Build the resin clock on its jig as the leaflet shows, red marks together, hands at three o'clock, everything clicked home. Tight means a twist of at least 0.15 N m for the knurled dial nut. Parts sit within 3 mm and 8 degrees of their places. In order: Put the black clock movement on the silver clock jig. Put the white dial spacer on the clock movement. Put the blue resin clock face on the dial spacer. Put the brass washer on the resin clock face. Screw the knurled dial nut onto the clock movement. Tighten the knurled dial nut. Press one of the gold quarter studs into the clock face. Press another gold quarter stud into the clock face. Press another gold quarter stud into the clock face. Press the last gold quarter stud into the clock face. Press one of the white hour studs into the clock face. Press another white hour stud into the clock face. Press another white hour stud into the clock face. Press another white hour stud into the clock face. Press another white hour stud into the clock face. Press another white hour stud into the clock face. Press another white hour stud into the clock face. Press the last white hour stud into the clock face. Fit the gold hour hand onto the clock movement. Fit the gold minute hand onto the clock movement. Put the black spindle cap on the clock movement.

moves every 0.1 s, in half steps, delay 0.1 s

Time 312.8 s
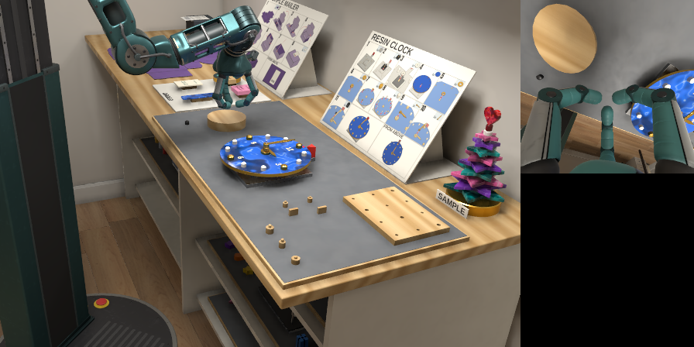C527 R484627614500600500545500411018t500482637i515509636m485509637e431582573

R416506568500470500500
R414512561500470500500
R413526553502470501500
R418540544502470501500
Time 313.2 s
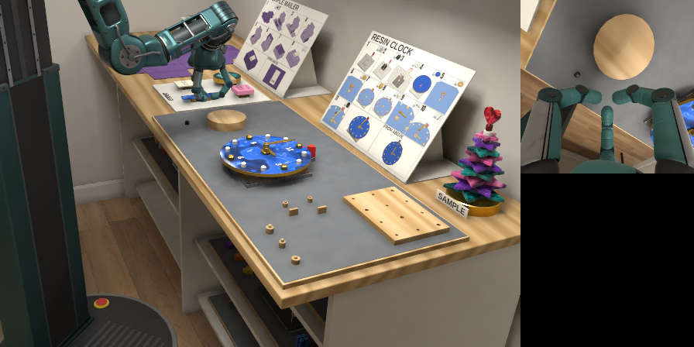C527 R468628627501600499562499421018t500482637i515509636m485509637e426584576

R443552529502476501500
R470554514502482501500
R491544505
R500528500
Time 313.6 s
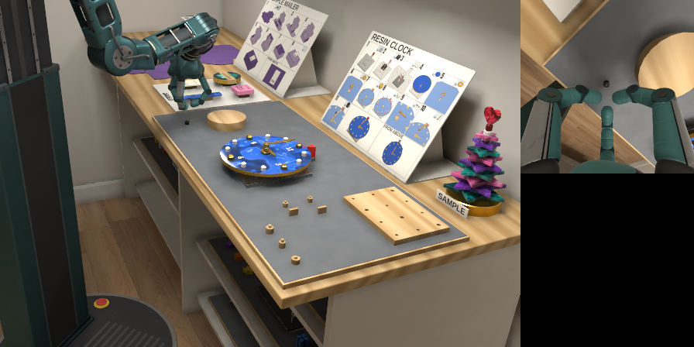C527 R455639634501600500575499434018t500482637i515509636m485509637e421585576

R501514498
R500504500500500500500
R500500500
hold
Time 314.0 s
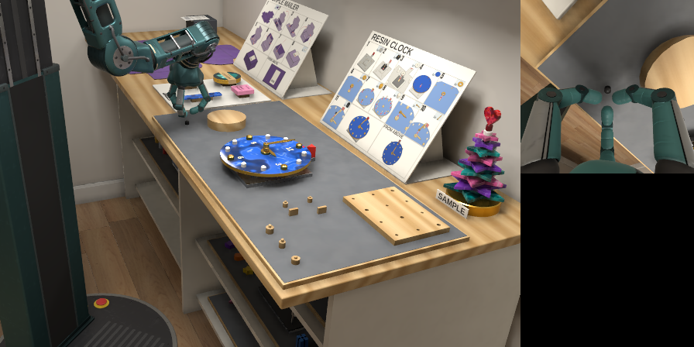C527 R455643634500600500576500435018t500482637i515509636m485509637e421585576

hold
R502514501
R502530501
R502534501
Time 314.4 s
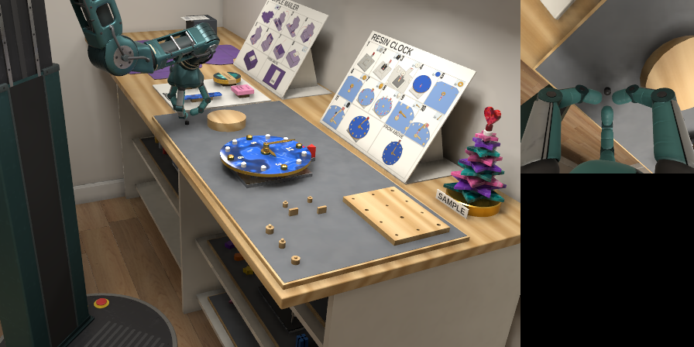C527 R455646634500600500576500435018t500482637i515509636m485509637e421585577

R502530501
R502518501
R500508500
hold
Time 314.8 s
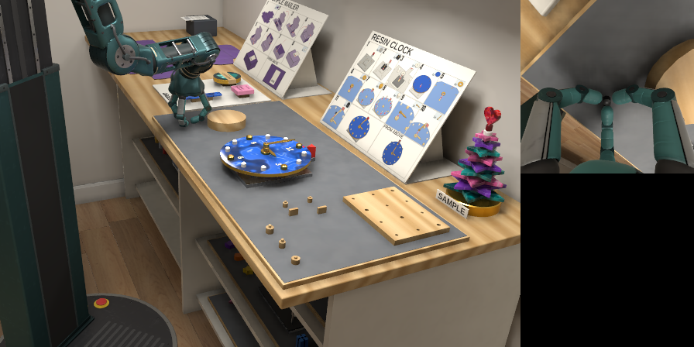C527 R455650634500600500576500435018t500482637i515509636m485509637e422584577

R498500499
Rt500503500i498499500m502499500
Rt500506500i496498500m504497500
hold
